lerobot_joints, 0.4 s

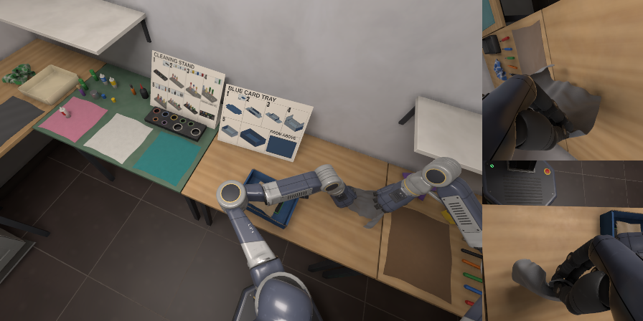R joints 17 100 -75 66 104 -105 -86, 518 -86 260, 36 -28 -89, -66 59 -46, 0, tips 15 46 122, 22 55 125, 4 54 125, -13 50 122, -27 52 109. L joints 41 87 -82 95 95 -61 -93, 538 67 189, 71 -13 -69, 51 77 38, 0, tips 8 -43 124, 18 -46 124, 3 -54 128, -13 -47 122, -28 -49 110. Torso joints 500. Base. Camera 61 334 1004, 48 15 -86, 37 -93 5
{"right_j1.pos": 17.5, "right_j2.pos": 100.3, "right_j3.pos": -75.3, "right_j4.pos": 66.0, "right_j5.pos": 103.6, "right_j6.pos": -105.3, "right_j7.pos": -86.0, "right_grip.pos": 0, "right_thumb_x.pos": 15.2, "right_thumb_y.pos": 46.4, "right_thumb_z.pos": 121.5, "right_index_x.pos": 21.8, "right_index_y.pos": 55.2, "right_index_z.pos": 125.4, "right_middle_x.pos": 4.2, "right_middle_y.pos": 54.2, "right_middle_z.pos": 124.6, "right_ring_x.pos": -12.8, "right_ring_y.pos": 49.7, "right_ring_z.pos": 121.6, "right_little_x.pos": -27.4, "right_little_y.pos": 52.3, "right_little_z.pos": 109.5, "left_j1.pos": 41.1, "left_j2.pos": 86.7, "left_j3.pos": -81.6, "left_j4.pos": 95.2, "left_j5.pos": 95.3, "left_j6.pos": -60.7, "left_j7.pos": -92.6, "left_grip.pos": 0, "left_thumb_x.pos": 8.3, "left_thumb_y.pos": -42.6, "left_thumb_z.pos": 124.1, "left_index_x.pos": 17.8, "left_index_y.pos": -45.9, "left_index_z.pos": 123.9, "left_middle_x.pos": 3.4, "left_middle_y.pos": -53.8, "left_middle_z.pos": 127.6, "left_ring_x.pos": -12.7, "left_ring_y.pos": -47.1, "left_ring_z.pos": 122.1, "left_little_x.pos": -28.0, "left_little_y.pos": -49.0, "left_little_z.pos": 109.5, "t1.pos": 499.9, "forward.pos": 0.0, "left.pos": 0.0, "turn_left.pos": 0.0}

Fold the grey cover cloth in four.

{"right_j1.pos": 23.1, "right_j2.pos": 101.9, "right_j3.pos": -76.7, "right_j4.pos": 75.0, "right_j5.pos": 109.1, "right_j6.pos": -103.8, "right_j7.pos": -94.1, "right_grip.pos": 0, "right_thumb_x.pos": 17.5, "right_thumb_y.pos": 58.3, "right_thumb_z.pos": 116.5, "right_index_x.pos": 20.4, "right_index_y.pos": 45.2, "right_index_z.pos": 121.1, "right_middle_x.pos": 4.2, "right_middle_y.pos": 50.4, "right_middle_z.pos": 123.3, "right_ring_x.pos": -12.8, "right_ring_y.pos": 49.7, "right_ring_z.pos": 121.6, "right_little_x.pos": -27.3, "right_little_y.pos": 52.9, "right_little_z.pos": 109.4, "left_j1.pos": 37.2, "left_j2.pos": 95.2, "left_j3.pos": -80.0, "left_j4.pos": 92.8, "left_j5.pos": 104.3, "left_j6.pos": -74.4, "left_j7.pos": -95.9, "left_grip.pos": 0, "left_thumb_x.pos": 17.6, "left_thumb_y.pos": -65.3, "left_thumb_z.pos": 115.0, "left_index_x.pos": 19.1, "left_index_y.pos": -35.8, "left_index_z.pos": 119.5, "left_middle_x.pos": 4.6, "left_middle_y.pos": -42.6, "left_middle_z.pos": 122.0, "left_ring_x.pos": -12.6, "left_ring_y.pos": -47.4, "left_ring_z.pos": 121.9, "left_little_x.pos": -28.0, "left_little_y.pos": -49.0, "left_little_z.pos": 109.5, "t1.pos": 500.1, "forward.pos": 0.0, "left.pos": 0.2, "turn_left.pos": 0.0}
